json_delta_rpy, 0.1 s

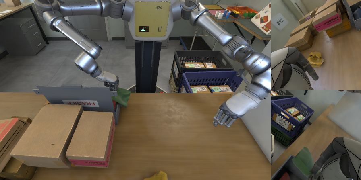R 521 -225 124, 0 0 -100, -4 100 0, 0, tips 17 43 134, 19 59 135, 7 48 67, -11 47 60. L 776 249 209, 4 -7 -100, -52 85 -8, 15, tips 15 -28 134, 16 -73 135, 7 -47 80, -11 -43 71. Base. Camera 1099 -71 682, -72 -3 -69, -3 100 -1

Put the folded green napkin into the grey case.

{"right": {"position": {"x": 0.5, "y": -2.8, "z": -2.8}, "rotation": {"roll": 0.0, "pitch": 0.0, "yaw": -0.2}}}
